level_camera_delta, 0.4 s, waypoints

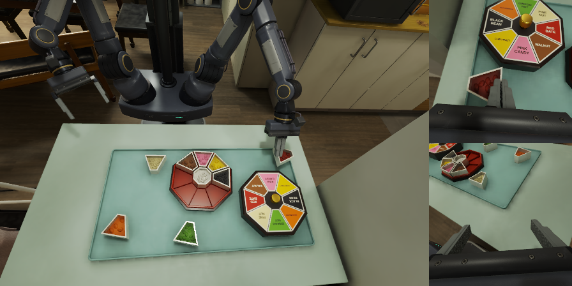R -370 567 475, 49 68 -54, -78 7 -62, 110. L 302 626 371, 6 81 -58, -100 0 -10, 2. Base. Camera 1479, 9 84 53, 99 -10 0

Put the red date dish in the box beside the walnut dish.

R500500500 L442466486500500500498 B500500500
